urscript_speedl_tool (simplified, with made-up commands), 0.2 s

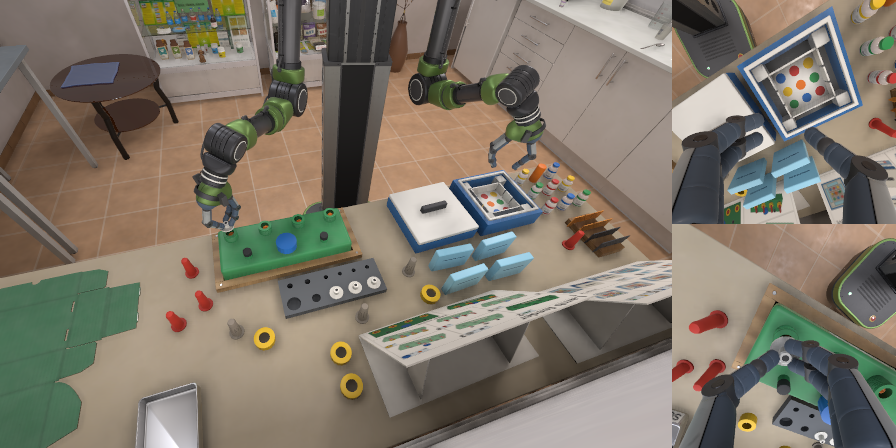R -281 682 548, 0 100 0, 63 0 78, 6, tips 0 -13 145, 12 9 147, -12 11 146. L 531 597 734, 0 100 0, 96 0 -28, 44, tips 0 31 145, 12 -30 147, -12 -30 147. Base. Camera 814, 3 78 63, 100 -4 0

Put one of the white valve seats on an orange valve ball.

right: speedl(in_tool([0.001, -0.001, 0.061, 0.02, -0.01, 0.00]), a=5)
right: rq_move(255)
right: set_thumb([0.000, 0.000, 0.000])
right: set_index([0.000, 0.000, 0.000])
right: set_middle([0.000, 0.000, 0.000])
left: speedl(in_tool([0.000, 0.000, 0.000, 0.00, 0.00, 0.00]), a=5)
left: rq_move(165)
left: set_thumb([0.000, 0.000, 0.000])
left: set_index([0.000, 0.000, 0.000])
left: set_middle([0.000, 0.000, 0.000])
set_base([0.000, 0.000, 0.00])
